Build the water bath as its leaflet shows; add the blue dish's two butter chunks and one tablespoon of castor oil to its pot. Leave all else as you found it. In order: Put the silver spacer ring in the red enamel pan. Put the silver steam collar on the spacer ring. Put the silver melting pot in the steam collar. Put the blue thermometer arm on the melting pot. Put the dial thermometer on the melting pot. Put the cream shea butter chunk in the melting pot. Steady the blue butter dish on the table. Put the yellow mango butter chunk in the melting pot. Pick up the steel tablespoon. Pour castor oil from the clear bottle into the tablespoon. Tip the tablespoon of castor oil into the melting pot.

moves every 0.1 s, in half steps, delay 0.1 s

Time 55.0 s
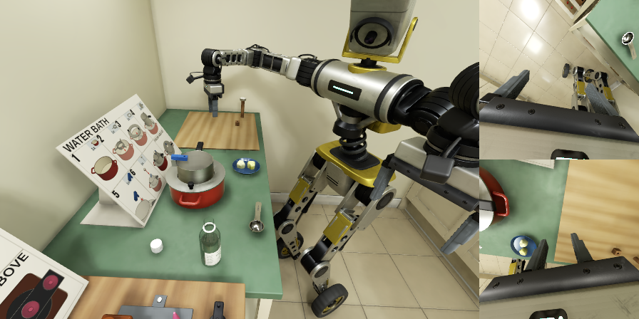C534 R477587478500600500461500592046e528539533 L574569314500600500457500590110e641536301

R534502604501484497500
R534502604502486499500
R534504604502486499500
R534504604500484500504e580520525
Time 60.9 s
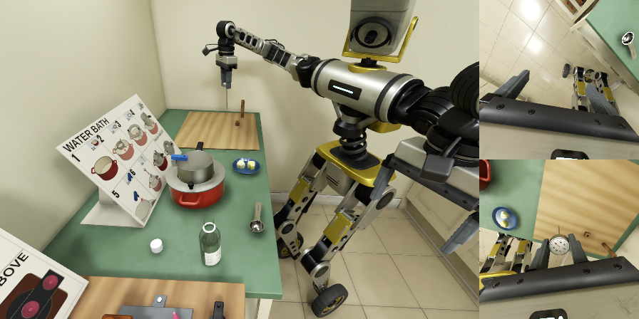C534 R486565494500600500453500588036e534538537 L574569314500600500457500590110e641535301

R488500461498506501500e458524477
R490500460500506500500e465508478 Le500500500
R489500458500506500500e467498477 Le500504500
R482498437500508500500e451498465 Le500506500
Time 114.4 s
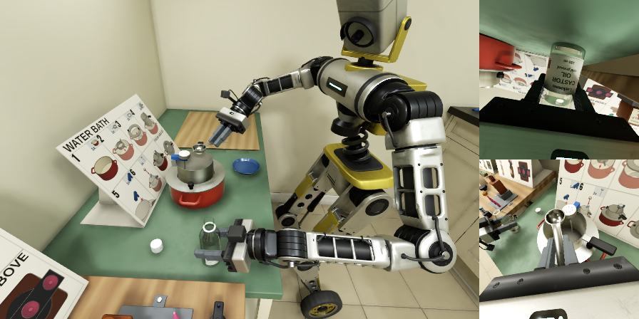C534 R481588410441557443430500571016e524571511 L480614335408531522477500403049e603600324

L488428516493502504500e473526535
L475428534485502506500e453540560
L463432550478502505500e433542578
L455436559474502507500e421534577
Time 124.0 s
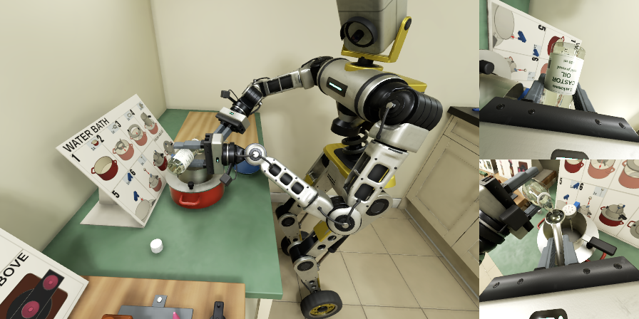C534 R481588410441557443430500571016e524571511 L459580381400503501497401489049e574610355

hold
hold
hold
hold
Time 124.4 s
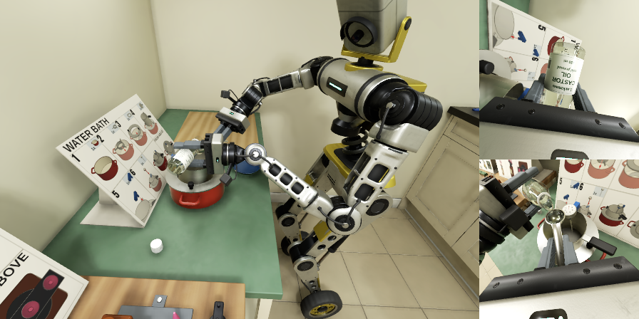C534 R481588410441557443430500571016e524571511 L459580381400503501497401489049e574610355

hold
L501508502511500496500
L501516502523500492500
L501522502527500492500e505504509
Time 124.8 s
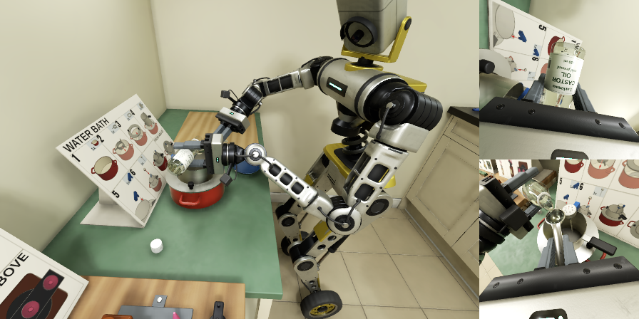C534 R481588410441557443430500571016e524571511 L459582381400505502495401484049e574610357

L502522504529500491500
L502518504527500490500
L500512504523500492500
L500510504516500496500
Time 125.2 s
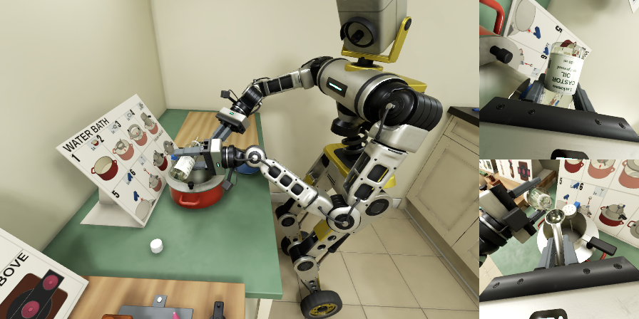C534 R481588410441557443430500571016e524571511 L459586382401512503488407464049e575611359

L502506504510500497500
L501502502505500497500
hold
hold
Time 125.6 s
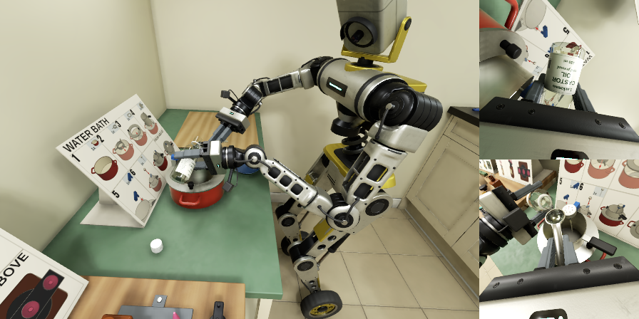C534 R481588410441557443430500571016e524571511 L459587382401514504486411458049e575611360

hold
hold
hold
hold
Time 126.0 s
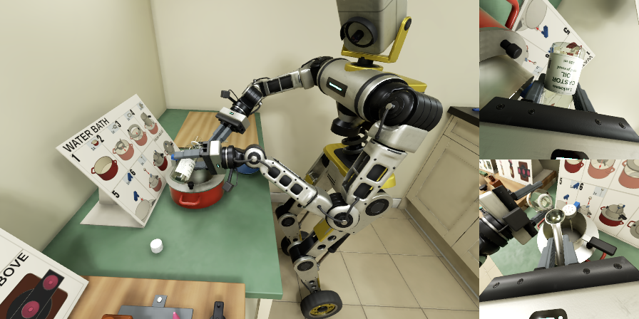C534 R481588410441557443430500571016e524571511 L459587382401514504486411458049e575611360

hold
L498490483511500496500
L493482465524500494500
L492480456530500493500
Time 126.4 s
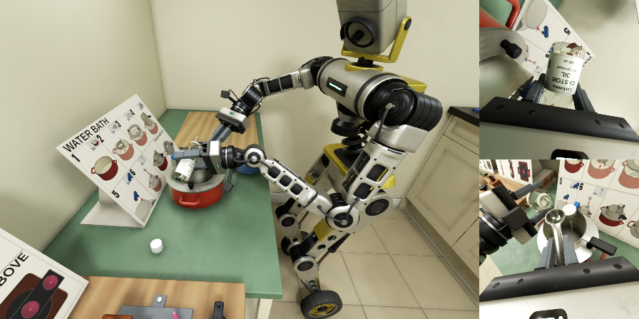C534 R481588410441557443430500571016e524571511 L459586380401515505484413453049e574610358

R500500500499500498500 L497486456533500489500e489490467
R503496501498500488500 L505488459534500488500e495490471
R506492499494500476500 L508490461535498490500e500494479
R506492499493500470500 L512494464535496490500
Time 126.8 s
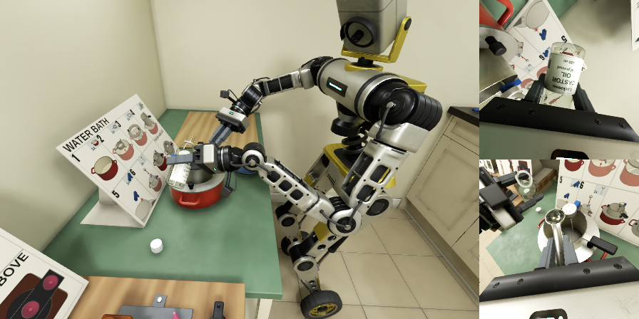C534 R482587410445560442430505571016e524569511 L459583371403521510478430433049e573609352

R506492499493498470500 L516498462534496491500
R504490500493498470500 L518502458533498489500
R502492499492500468500 L524508455534498488500
R500492500489500467500 L528520451535496490500
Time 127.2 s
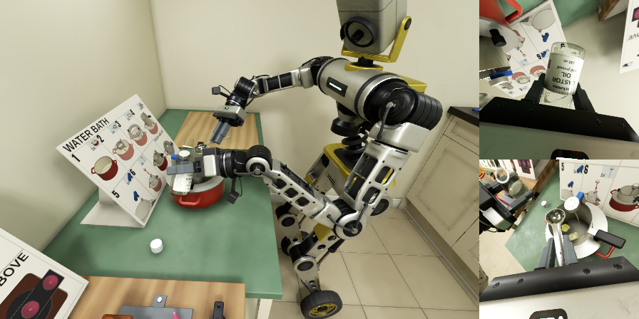C534 R483586410460567438433525570016e522567511 L462583362404526514475451416049e575609349

R500490500488500466500 L532532446534496491500e542506477
R498490501490500465500 L538542440534496491500e551504472
R497490499490500465500 L543550436531496490500e558504473
R496490500490500465500 L545556437529496491500
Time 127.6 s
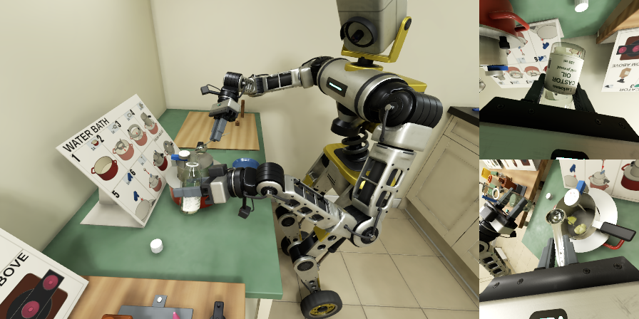C534 R482584410479570432443547567016e522566510 L470591350406529518474477406049e586610344

R496492502490500465500 L544558439527496492500
R495490503491500462500 L539558447524496494500
R494490501488500457500 L532560458518498495500
R492490502487500455500 L518558474510498497500
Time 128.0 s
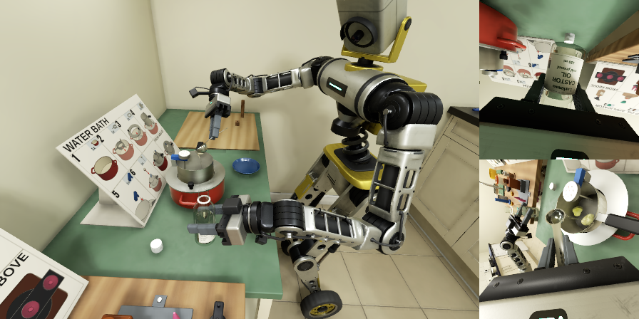C534 R481582410499568427459567562016e520567507 L479603338407531522476497403049e597610341

R490492503487500455500 L506554490
R490492503489500454500 L502542499502500499500
R490494503488500452500 L501530502
R489494504486500453500 L500520500
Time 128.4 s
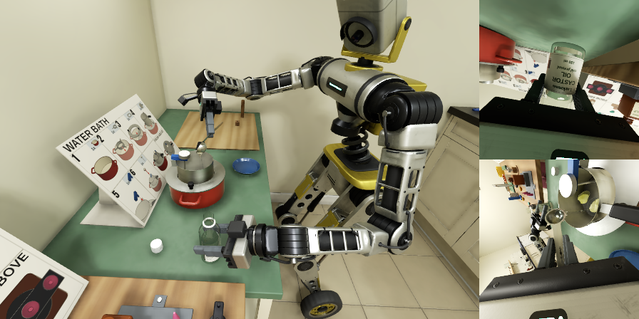C534 R479580411521557420486582555016e519568501 L480614335408531522477500403049e600610343

R486494503485502451500 L500516500
R486494503487500450500
R488496502487500450500 L500502500
R488496502489500458500
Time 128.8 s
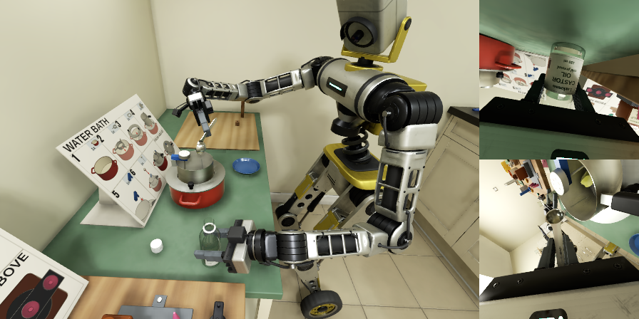C534 R477579411538536415518587546016e517569493 L480616335408531522476500403049e600610343

R490498503492498468500
R496498502497498481500
R500500500
R500500500500500500500
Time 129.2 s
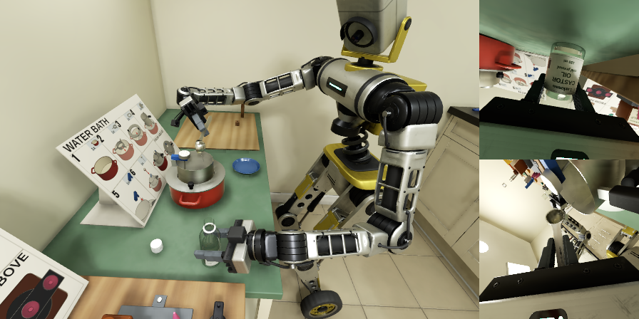C534 R475578412545524414535584541016e516568488 L480616335408531523476500403049e600610343

hold
hold
hold
hold
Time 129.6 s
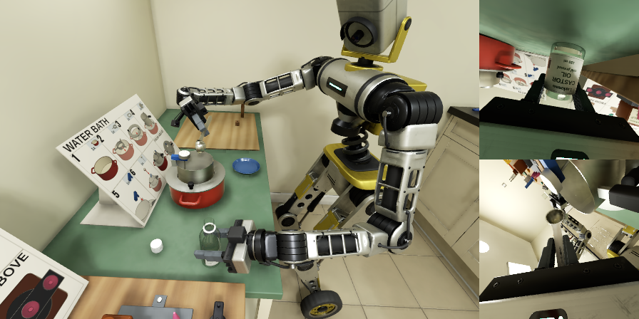C534 R475578412545524414535584541016e516568488 L480616335408531522476500403049e600610343

hold
hold
hold
R505502497505502518500 L500500500500500500513
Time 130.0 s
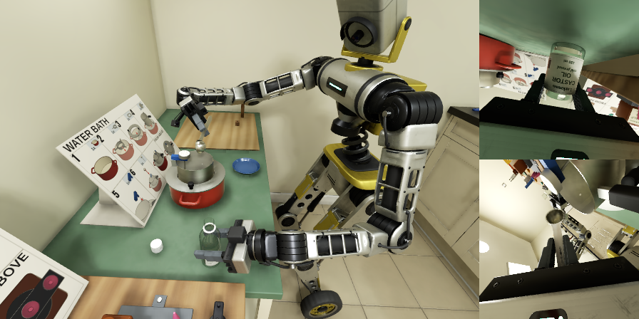C534 R475578412545524414535584541016e516568488 L480616335408531522476500403049e600610343

R511504496510502540500 L500502500500500500523
R516506496514502556500
R519506497517500566500 L503498501
R519508497519500569500 L514484497
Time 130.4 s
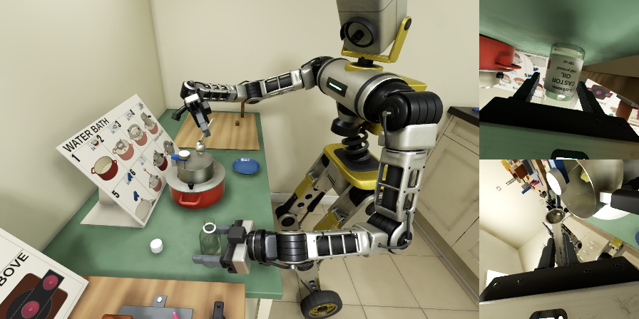C534 R478579411533544416508587549016e518568499 L480617335408531523476500403072e600611343

R516508496518500570500 L530470493
R513512495518500570500 L545458487
R513514495519498569500 L553450485500500500503e546486480
R517514493519496569500e510496527 L556444481
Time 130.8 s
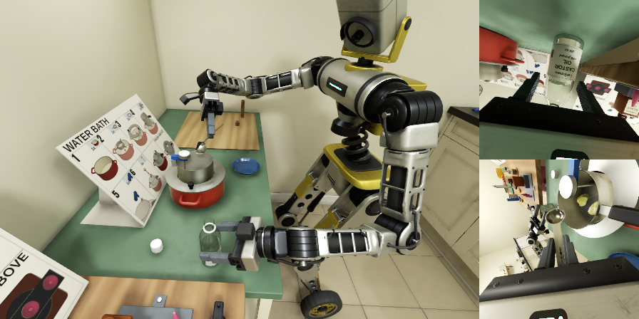C534 R481582410503566425465571561016e520566508 L488609333407531522477500403072e608609340

R522514486518494567500 L556440477500500500511
R540514465511484558500 L557438471
R556510444507472546500 L557434467500500500510
R568510429502464538500 L557434462
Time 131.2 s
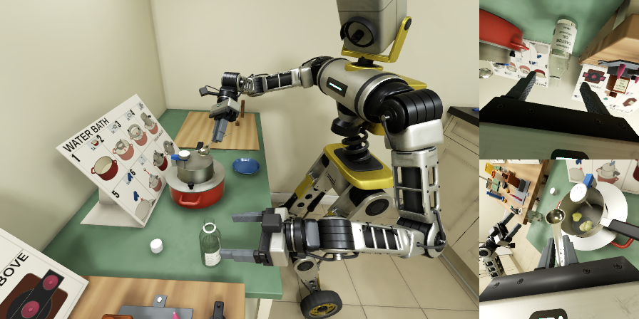C534 R488585405478569431433540562016e521567508 L500596328408531522477500403096e617604335

R573512421498462530500 L556434460500502500510
R573524421497462529500 L552436462
R571536425496464527500 L547442465501500502504
R564554433497468524500 L536454474
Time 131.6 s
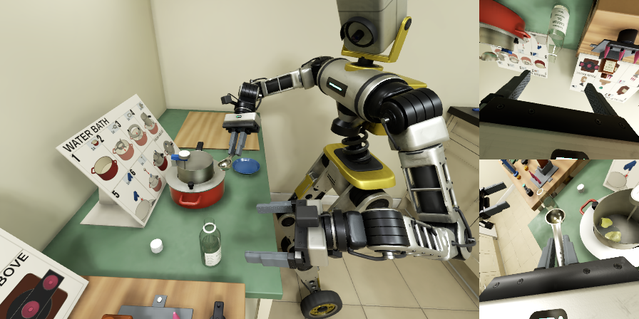C534 R503589388482564425411521539016e519572497 L512582320408531523476500403110e623599330

R555570443496472523500 L524470482500500500500
R545582453494478519500 L511486492
R538590461495482516500e522542477 L503496496
R533594468498486513500
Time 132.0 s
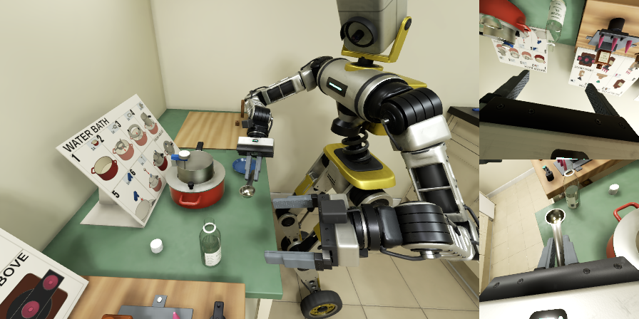C534 R514605376488559420402507521016e523581491 L517577316408531523476501403110e624598329

R527592474499488510500 L500500500
R515578485498492505500
R504560495499498503500
R501542502
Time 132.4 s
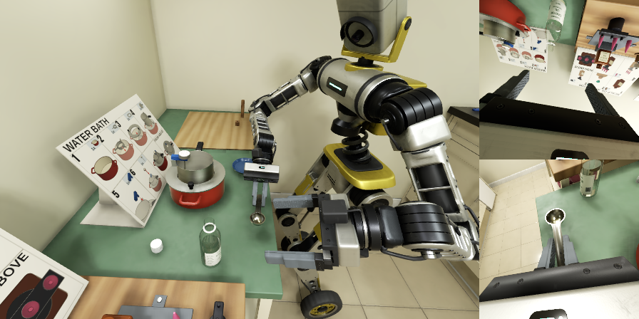C534 R519623371490557419401501513016e528589488 L517577316408531522477500403110e624598329

R501526502
R498514501
hold
hold
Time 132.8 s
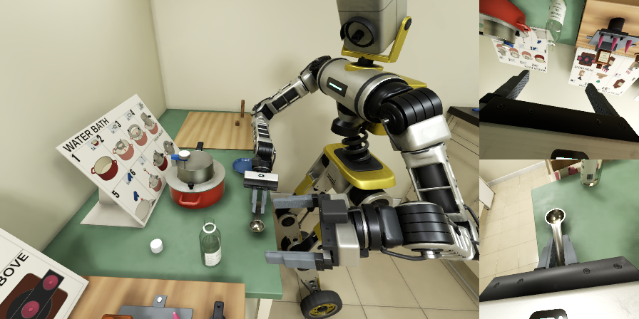C534 R519628371489557419401501513016e529590488 L517577316408531522477500403110e624598329

hold
hold
R500498500500500500512
hold
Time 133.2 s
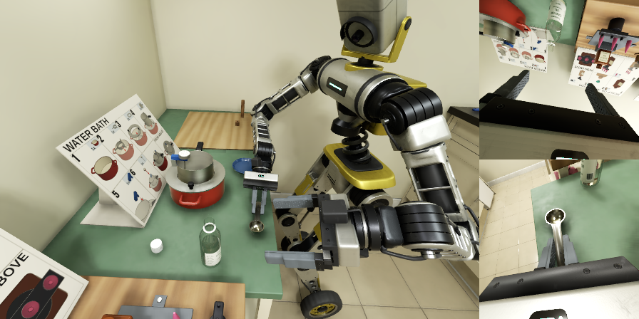C534 R519628371490558419401501513016e529590488 L517577316408531522477500403110e624598329

hold
hold
R500500500500500500508
hold
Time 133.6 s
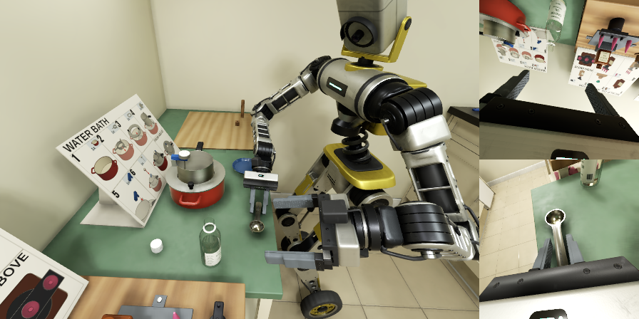C534 R519628371490557419401501513036e529590488 L517577316408531522477500403110e624598329

R501498502
R500484509
R501466518500500500511e488484520
R502454524e487478526
